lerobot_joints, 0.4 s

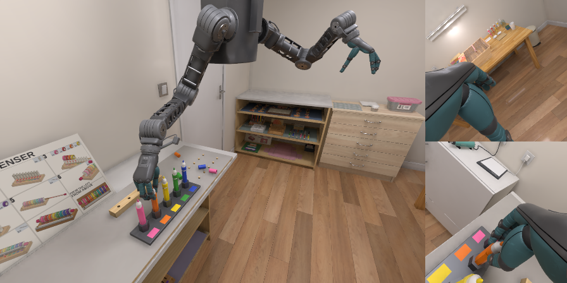R joints -31 -3 66 102 28 -49 1, 76 -665 126, 2 2 -100, 41 -91 -1, 13, tips 13 31 124, 24 59 126, 6 59 125, -10 40 59. L joints 50 39 -42 118 38 -98 49, 543 168 477, 0 0 -100, -100 0 0, 96, tips 15 12 123, 21 -106 124, 4 -106 125, -13 -107 122. Torso joints 728. Base. Camera 548 -961 570, -53 73 -43, 81 58 -1
{"right_j1.pos": -31.4, "right_j2.pos": -3.3, "right_j3.pos": 65.8, "right_j4.pos": 101.7, "right_j5.pos": 28.3, "right_j6.pos": -48.7, "right_j7.pos": 0.6, "right_grip.pos": 14, "right_thumb_x.pos": 13.4, "right_thumb_y.pos": 31.1, "right_thumb_z.pos": 124.3, "right_index_x.pos": 24.0, "right_index_y.pos": 59.0, "right_index_z.pos": 125.8, "right_middle_x.pos": 6.4, "right_middle_y.pos": 59.5, "right_middle_z.pos": 124.9, "right_ring_x.pos": -9.9, "right_ring_y.pos": 40.4, "right_ring_z.pos": 59.4, "left_j1.pos": 49.8, "left_j2.pos": 39.2, "left_j3.pos": -42.0, "left_j4.pos": 117.6, "left_j5.pos": 37.7, "left_j6.pos": -97.5, "left_j7.pos": 49.3, "left_grip.pos": 100, "left_thumb_x.pos": 15.1, "left_thumb_y.pos": 12.0, "left_thumb_z.pos": 123.1, "left_index_x.pos": 21.1, "left_index_y.pos": -105.7, "left_index_z.pos": 124.2, "left_middle_x.pos": 4.0, "left_middle_y.pos": -106.2, "left_middle_z.pos": 125.3, "left_ring_x.pos": -12.5, "left_ring_y.pos": -106.9, "left_ring_z.pos": 121.5, "t1.pos": 728.1, "forward.pos": 0.0, "left.pos": 0.0, "turn_left.pos": 0.0}

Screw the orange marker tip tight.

{"right_j1.pos": -22.7, "right_j2.pos": -3.2, "right_j3.pos": 60.9, "right_j4.pos": 103.4, "right_j5.pos": -11.7, "right_j6.pos": -67.8, "right_j7.pos": 58.7, "right_grip.pos": 0, "right_thumb_x.pos": 16.5, "right_thumb_y.pos": 46.5, "right_thumb_z.pos": 119.8, "right_index_x.pos": 22.3, "right_index_y.pos": 50.6, "right_index_z.pos": 122.9, "right_middle_x.pos": 6.1, "right_middle_y.pos": 53.6, "right_middle_z.pos": 122.3, "right_ring_x.pos": -9.9, "right_ring_y.pos": 41.4, "right_ring_z.pos": 57.0, "left_j1.pos": 49.8, "left_j2.pos": 39.2, "left_j3.pos": -41.9, "left_j4.pos": 117.6, "left_j5.pos": 37.7, "left_j6.pos": -97.5, "left_j7.pos": 49.3, "left_grip.pos": 100, "left_thumb_x.pos": 15.1, "left_thumb_y.pos": 12.0, "left_thumb_z.pos": 123.1, "left_index_x.pos": 21.1, "left_index_y.pos": -105.7, "left_index_z.pos": 124.2, "left_middle_x.pos": 4.0, "left_middle_y.pos": -106.2, "left_middle_z.pos": 125.3, "left_ring_x.pos": -12.5, "left_ring_y.pos": -106.9, "left_ring_z.pos": 121.5, "t1.pos": 728.1, "forward.pos": 0.0, "left.pos": -0.1, "turn_left.pos": 0.0}
